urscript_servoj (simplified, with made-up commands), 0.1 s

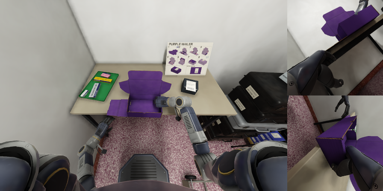R joints 49 18 -59 93 41 -65 -99, 521 -132 832, 63 -11 -77, -1 99 -15, 4, tips 16 43 121, 20 62 123, 4 61 124, -12 59 120, -27 64 109. L joints -3 -14 36 64 113 -65 -127, 398 249 720, 67 -31 -67, -61 26 -74, 69, tips 15 -5 124, 21 -89 125, 4 -89 125, -12 -90 121, -27 -88 109. Torso joints 605. Base. Head 0 52. Camera 107 0 1459, 61 0 -79, 0 -100 0
right: servoj([0.8576, 0.3092, -1.0219, 1.6264, 0.7242, -1.1328, -1.7207])
right: rq_move(245)
right: set_thumb([0.016, 0.043, 0.121])
right: set_index([0.020, 0.062, 0.123])
right: set_middle([0.004, 0.061, 0.124])
right: set_ring([-0.012, 0.059, 0.120])
right: set_little([-0.027, 0.064, 0.109])
left: servoj([-0.0594, -0.2366, 0.6360, 1.1171, 1.9751, -1.1370, -2.2223])
left: rq_move(70)
left: set_thumb([0.015, -0.005, 0.124])
left: set_index([0.021, -0.089, 0.125])
left: set_middle([0.004, -0.089, 0.125])
left: set_ring([-0.012, -0.090, 0.121])
left: set_little([-0.027, -0.088, 0.109])
set_torso([0.605])
set_base([0.000, 0.000, 0.0000])
set_head([-0.0005, 0.9075])

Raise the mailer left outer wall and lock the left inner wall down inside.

right: servoj([0.8617, 0.2981, -1.0257, 1.6031, 0.7304, -1.1262, -1.7448])
right: rq_move(255)
right: set_thumb([0.019, 0.067, 0.109])
right: set_index([0.020, 0.049, 0.119])
right: set_middle([0.004, 0.051, 0.121])
right: set_little([-0.027, 0.063, 0.109])
left: servoj([-0.0603, -0.2358, 0.6359, 1.1171, 1.9735, -1.1351, -2.2211])
left: rq_move(69)
left: set_ring([-0.012, -0.089, 0.121])
left: set_little([-0.027, -0.091, 0.108])
set_base([0.000, 0.000, -0.0007])
set_head([0.0008, 0.9068])
